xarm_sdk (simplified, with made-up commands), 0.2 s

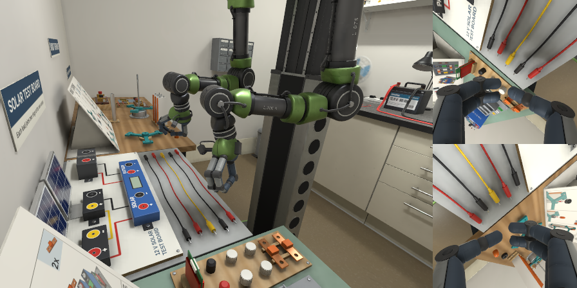R 346 -233 94, 28 -46 -84, 81 -35 46, 9, tips 0 -12 127, 12 14 129, -12 14 129. L 345 227 94, 28 46 -84, -81 -36 -47, 10, tips 0 13 128, 12 -14 129, -12 -14 129. Base. Camera 608 632 421, -46 -80 -37, -88 47 8
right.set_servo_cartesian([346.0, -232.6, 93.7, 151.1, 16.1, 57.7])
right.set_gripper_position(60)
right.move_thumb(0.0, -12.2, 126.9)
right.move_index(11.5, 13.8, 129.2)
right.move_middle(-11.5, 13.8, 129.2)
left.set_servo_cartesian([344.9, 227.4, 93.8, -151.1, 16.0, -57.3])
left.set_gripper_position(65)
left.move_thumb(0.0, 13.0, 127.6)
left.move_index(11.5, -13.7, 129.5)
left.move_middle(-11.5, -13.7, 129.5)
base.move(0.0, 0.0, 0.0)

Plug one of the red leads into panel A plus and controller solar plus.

right.set_servo_cartesian([321.3, -233.5, 70.7, 150.0, 27.4, 68.3])
right.set_gripper_position(48)
right.move_thumb(0.0, -13.0, 127.8)
right.move_index(11.5, 13.0, 129.7)
right.move_middle(-11.5, 13.0, 129.7)
left.set_servo_cartesian([320.5, 226.3, 70.9, -149.6, 27.2, -67.6])
left.set_gripper_position(75)
left.move_thumb(0.0, 15.5, 129.8)
left.move_index(11.5, -14.5, 130.9)
left.move_middle(-11.5, -14.5, 130.9)
